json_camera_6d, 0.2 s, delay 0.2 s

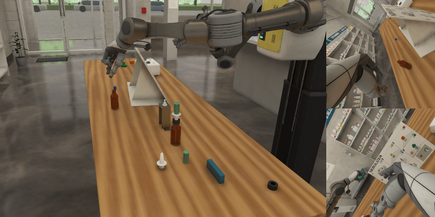R 114 -356 1342, -28 51 -81, -84 27 46, 104, tips 9 -10 133, 25 112 135, 7 113 135, -11 113 131. L -224 -151 1138, -38 90 23, 47 40 -79, 17, tips 15 -26 133, 17 -72 135, 7 -47 80, -11 -44 71. Base. Camera 500, 1 -93 -38
{"right": {"position": [0.114, -0.356, 1.342], "rotation": [-0.457, -0.818, -0.351, -0.843, 0.272, 0.463], "gripper": 0.104, "thumb": [0.009, -0.010, 0.133], "index": [0.025, 0.112, 0.135], "middle": [0.007, 0.113, 0.135], "ring": [-0.011, 0.113, 0.131]}, "left": {"position": [-0.224, -0.151, 1.138], "rotation": [0.798, 0.189, 0.572, 0.471, 0.397, -0.788], "gripper": 0.017, "thumb": [0.015, -0.026, 0.133], "index": [0.017, -0.072, 0.135], "middle": [0.007, -0.047, 0.080], "ring": [-0.011, -0.044, 0.071]}, "base": [0.000, 0.000, 0.000]}

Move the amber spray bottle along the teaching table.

{"right": {"position": [0.113, -0.356, 1.342], "rotation": [-0.457, -0.817, -0.351, -0.843, 0.273, 0.463], "gripper": 0.104, "thumb": [0.009, -0.010, 0.133], "index": [0.025, 0.112, 0.135], "middle": [0.007, 0.113, 0.135], "ring": [-0.011, 0.113, 0.131]}, "left": {"position": [-0.229, -0.137, 1.231], "rotation": [0.839, 0.221, 0.497, 0.381, 0.415, -0.826], "gripper": 0.021, "thumb": [0.014, -0.024, 0.134], "index": [0.016, -0.077, 0.135], "middle": [0.007, -0.047, 0.080], "ring": [-0.011, -0.044, 0.071]}, "base": [0.000, 0.000, 0.000]}
